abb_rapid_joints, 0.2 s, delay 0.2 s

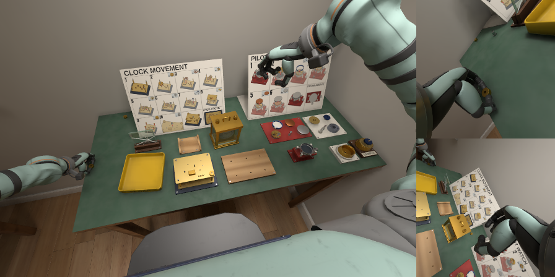R joints 40 72 -11 123 113 -101 52, 417 -260 372, 0 0 -100, 86 50 0, 12, tips 14 22 90, 14 56 92, 6 36 62. L joints 46 67 -85 78 52 -16 50, 484 397 -2, 0 0 -100, -98 18 0, 6, tips 15 -25 90, 15 -51 91, 5 -37 60. Torso joints 380. Base. Head -12 53. Camera 74 -15 651, 57 -12 -81, -21 -98 0
T_ROB_R: MoveAbsJ [40.5,71.8,-11.2,122.6,112.5,-100.8,51.9], vmax, fine, tool0;
T_ROB_R: g_MoveTo 12.2;
T_ROB_R: Set_thumb [14.1,21.6,90.5];
T_ROB_R: Set_index [14.2,56.5,91.9];
T_ROB_R: Set_middle [5.7,36.2,61.9];
T_ROB_L: MoveAbsJ [45.9,66.5,-85.0,77.9,51.9,-15.8,49.7], vmax, fine, tool0;
T_ROB_L: g_MoveTo 6.5;
T_ROB_L: Set_thumb [14.7,-24.9,89.9];
T_ROB_L: Set_index [15.3,-51.1,90.9];
T_ROB_L: Set_middle [5.0,-36.8,59.7];
Set_torso [379.6];
Set_base [0.0,0.0,0.0];
Set_head [-11.9,53.4];

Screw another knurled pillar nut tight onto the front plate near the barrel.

T_ROB_R: Set_thumb [14.1,21.8,90.5];
T_ROB_R: Set_index [13.9,56.4,91.9];
T_ROB_R: Set_middle [5.7,36.2,62.1];
T_ROB_L: g_MoveTo 0.0;
T_ROB_L: Set_thumb [15.4,-30.3,88.2];
T_ROB_L: Set_index [16.1,-45.2,89.1];
T_ROB_L: Set_middle [5.0,-36.8,56.2];
